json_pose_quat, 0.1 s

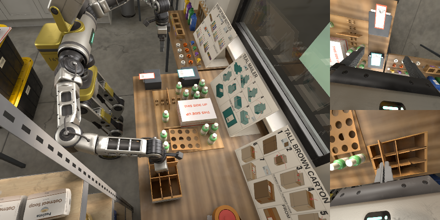R 430 -552 127, 20 2 -98, 8 -100 0, 2. L 456 97 294, 0 0 -100, 0 100 0, 110. Base. Camera 388 -794 948, 7 54 -84, 100 -7 4
{"right": {"position": [0.430, -0.552, 0.127], "rotation": [0.006, -0.994, -0.040, -0.101], "gripper": 0.002}, "left": {"position": [0.456, 0.097, 0.294], "rotation": [0.000, -0.001, 1.000, 0.000], "gripper": 0.110}, "base": [0.000, 0.000, 0.000]}

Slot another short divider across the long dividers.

{"right": {"position": [0.427, -0.552, 0.123], "rotation": [0.005, -0.992, -0.040, -0.123], "gripper": 0.000}, "left": {"position": [0.455, 0.097, 0.294]}}
